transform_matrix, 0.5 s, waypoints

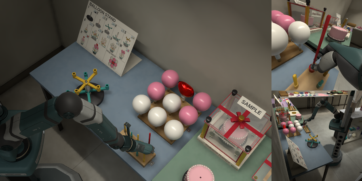R 652 89 87, 23 41 -88, 90 -43 3, 5, tips 16 32 124, 16 60 126, 6 43 74. Base. Camera 574 -633 1597, 1 58 -82, 100 -1 1
matrix: 0.367 0.901 0.231 0.652 0.803 -0.432 0.410 0.089 0.469 0.035 -0.882 0.087; gripper: 0.005; thumb: 0.016 0.032 0.124; index: 0.016 0.060 0.126; middle: 0.006 0.043 0.074
base: 0.000 0.000 0.000

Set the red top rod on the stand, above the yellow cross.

matrix: 0.368 0.900 0.233 0.653 0.805 -0.434 0.405 0.088 0.466 0.039 -0.884 0.087; gripper: 0.000; thumb: 0.015 0.036 0.124; index: 0.016 0.053 0.125; middle: 0.007 0.043 0.074
